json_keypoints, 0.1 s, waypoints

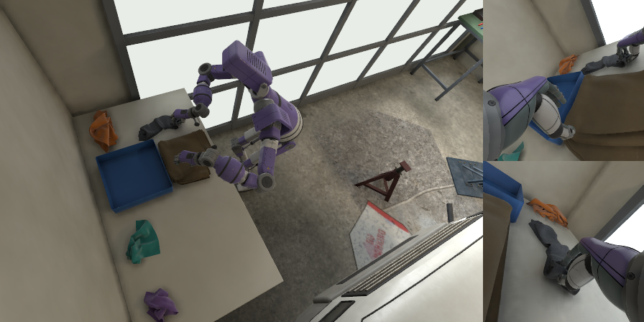R 545 -94 21, 27 -10 -96, 90 -33 29, 5, tips 15 40 122, 21 60 125, 4 60 125, -13 57 122. L 526 265 164, 15 -8 -99, -85 50 -17, 51, tips 15 -14 124, 21 -80 126, 4 -80 126, -12 -81 122. Base. Camera 562 938 1469, -22 -43 -87, -97 21 15
{"right": {"points": [512.7, -82.2, 135.6, 533.7, -89.5, 17.0, 556.3, -97.9, 24.2], "thumb": [15.5, 39.7, 122.3], "index": [21.0, 59.6, 125.0], "middle": [4.2, 60.3, 125.0], "ring": [-12.5, 56.7, 121.8]}, "left": {"points": [508.2, 275.2, 282.1, 495.6, 283.1, 157.8, 556.4, 247.5, 169.9], "thumb": [15.2, -13.5, 124.2], "index": [21.0, -80.1, 125.7], "middle": [3.8, -79.9, 125.5], "ring": [-12.4, -80.6, 121.7]}, "base": [0.0, 0.0, 0.000]}

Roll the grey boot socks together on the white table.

{"right": {"points": [511.1, -86.8, 148.7, 526.4, -92.2, 29.4, 544.9, -98.5, 33.7], "thumb": [16.5, 52.9, 117.2], "index": [20.6, 49.8, 121.7], "middle": [4.3, 54.5, 122.9], "ring": [-12.8, 54.7, 121.9]}, "left": {"points": [508.5, 275.0, 281.9, 496.6, 282.2, 157.5, 557.3, 247.4, 170.0], "thumb": [15.4, -13.4, 124.2], "index": [21.0, -79.6, 125.7], "middle": [3.8, -79.3, 125.5], "ring": [-12.4, -79.9, 121.7]}, "base": [0.1, 0.1, 0.000]}
